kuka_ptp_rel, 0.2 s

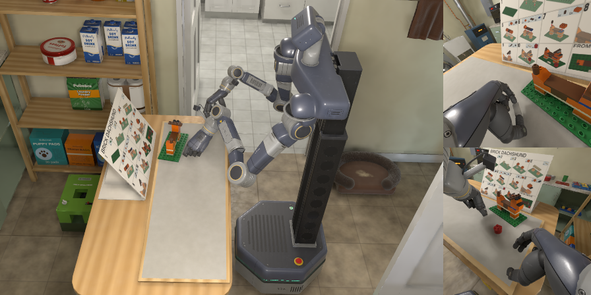R joints 95 21 -83 119 55 -85 4, 388 -169 921, -11 47 -87, 97 23 0, 42, tips 15 18 124, 24 75 125, 6 75 125, -10 40 66, -22 39 59. L joints 15 45 -75 96 3 -109 117, 499 60 897, 25 -18 -95, -57 -82 0, 16, tips 17 -25 107, 18 -67 108, 6 -45 64, -10 -42 57, -22 -42 52. Torso joints 592. Base. Camera 398 1503 2253, -2 -74 -67, -100 -1 4

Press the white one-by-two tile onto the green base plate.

R: PTP_REL {A1 0.11, A2 -0.09, A3 -0.13, A4 0.08, A5 -0.11, A6 -0.02, A7 -0.01}
R: GRIP(42.0)
L: PTP_REL {A1 -10.34, A2 2.78, A3 5.80, A4 -9.49, A5 1.20, A6 -4.02, A7 7.68}
L: GRIP(0.7)
